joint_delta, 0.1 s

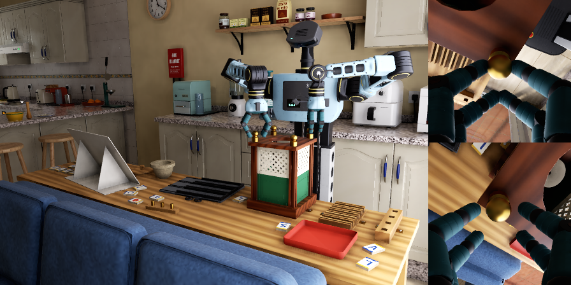R joints 113 10 -113 62 -62 85 106, 559 -56 302, 0 0 -100, -51 86 0, 38, tips 18 -27 131, 19 27 131, -19 28 131, -19 -27 131. L joints 120 43 -107 117 111 -84 89, 400 130 301, 0 0 -100, -94 -34 0, 19, tips 19 18 130, 19 -18 131, -19 -6 126, -19 5 127. Torso joints 719. Base. Camera 1854 474 556, -86 -47 -20, -48 88 -2

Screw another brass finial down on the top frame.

R488509537525468513165501t500500500i500501500m500500500r500501500 L462496534471482476115485t500483493i500529486m500515492r500485492 B500500500
